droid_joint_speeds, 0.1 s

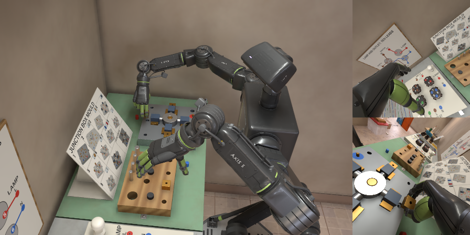R joints 91 49 -107 61 -43 74 88, 530 -310 99, 0 1 -100, -3 100 1, 28, tips 16 26 124, 24 69 125, 7 69 125, -10 42 56, -22 42 51. L joints 12 114 31 102 112 -89 24, 353 389 471, 0 0 -100, -100 0 0, 96, tips 15 12 123, 21 -106 124, 4 -106 125, -13 -107 122, -28 -104 102. Torso joints 421. Base. Camera 278 1019 1173, 6 -77 -63, -99 -10 3

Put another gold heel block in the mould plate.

[-0.04, -0.01, 0.00, 0.00, 0.00, -0.03, -0.02, 0.86, 0.000, 0.000, 0.000, 0.000, 0.000, 0.000, 0.000, 0.000, 0.000, 0.000, 0.000, 0.000, 0.000, 0.000, 0.000, 0.00, 0.00, 0.00, 0.00, 0.00, 0.00, 0.00, 0.00, 0.000, 0.000, 0.000, 0.000, 0.000, 0.000, 0.000, 0.000, 0.000, 0.000, 0.000, 0.000, 0.000, 0.000, 0.000, 0.000, 0.000, 0.000, 0.00]
